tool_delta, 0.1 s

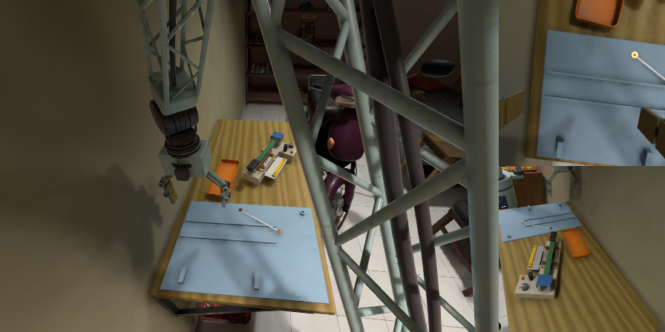R -176 563 428, 0 100 0, 100 0 -8, 167. Camera 760, 0 68 74, 100 0 0

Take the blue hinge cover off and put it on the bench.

R521510490500500502460
